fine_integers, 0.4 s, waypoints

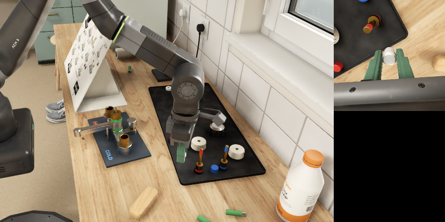R 574 -313 77, 0 0 -100, -54 -84 0, 22. Base. Camera 299 -918 670, 29 78 -56, 95 -32 4
57375,-31283,7714,-30125,8886,-5,2248,0,0,0

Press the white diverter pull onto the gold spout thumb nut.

49097,-18666,13320,-31083,4534,12,20,10,6,-4
